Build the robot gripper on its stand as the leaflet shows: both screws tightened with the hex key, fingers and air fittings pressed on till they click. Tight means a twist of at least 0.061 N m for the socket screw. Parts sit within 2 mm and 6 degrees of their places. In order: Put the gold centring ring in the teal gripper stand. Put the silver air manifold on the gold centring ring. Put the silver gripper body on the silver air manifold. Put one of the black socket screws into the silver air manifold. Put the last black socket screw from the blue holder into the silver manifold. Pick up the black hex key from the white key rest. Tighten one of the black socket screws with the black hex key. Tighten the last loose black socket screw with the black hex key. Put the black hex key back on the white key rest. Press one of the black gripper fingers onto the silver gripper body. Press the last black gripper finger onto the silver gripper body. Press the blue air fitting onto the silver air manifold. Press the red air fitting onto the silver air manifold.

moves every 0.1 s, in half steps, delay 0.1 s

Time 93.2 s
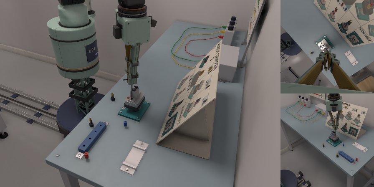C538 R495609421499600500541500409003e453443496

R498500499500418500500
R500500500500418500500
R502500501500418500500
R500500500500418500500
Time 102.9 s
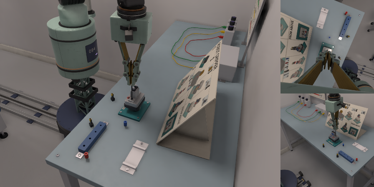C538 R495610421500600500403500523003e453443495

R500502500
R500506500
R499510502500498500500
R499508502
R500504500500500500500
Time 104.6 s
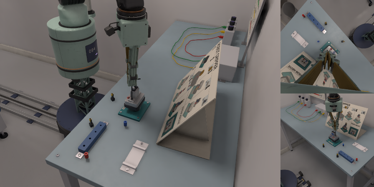C538 R495611421500600500484500599003e453443495

R500502500500582500500
R500502500500582500500
R500502500502580501500
R500502500501580498500
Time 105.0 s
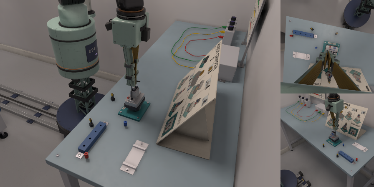C538 R495611421500600499543500590003e453443495

R500502500501582498500
R500502500500582500500
R500502500502580501500
R500502500500580500500
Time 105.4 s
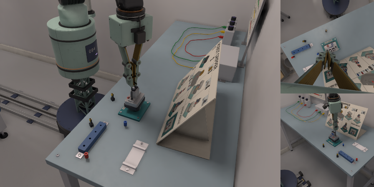C538 R495611421501600499587500550003e453443495

R500502500500580500500
R500502500500582500500
R500502500502582501500
R500502500500580500500
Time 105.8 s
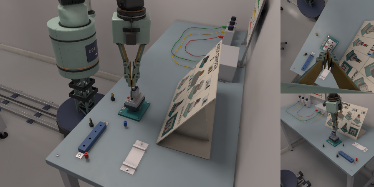C538 R495611421500600499600500493003e453443495

R500502500500580500500
R500502500501580498500
R500502500501582498500
R500502500500582500500
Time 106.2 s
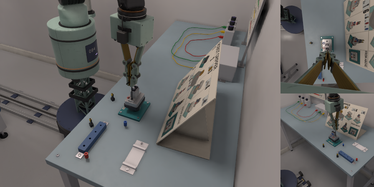C538 R495611421500600499578500438003e453443495

R500502500500580500500
R500502500500580500500
R500502500501582498500
R500502500500582500500
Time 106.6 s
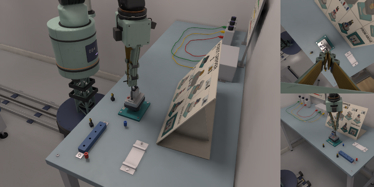C538 R495611421499600499529500404003e453444495

R500502500500584500500
R500502500500584500500
R500502500501584498500
R500502500501584498500
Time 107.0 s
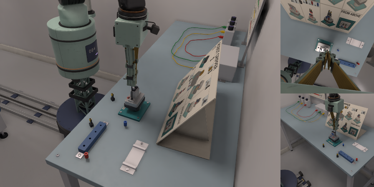C538 R495611421499600500468499405003e454444495

R500502500500568500500
R500502500500544500500
R500496500
R500490500500498500500
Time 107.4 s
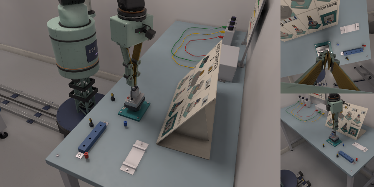C538 R495611421500600500427500431003e453444494

R500488500500468500500
R500492500500436500500
R500498500500418500500
R500500500500416500500
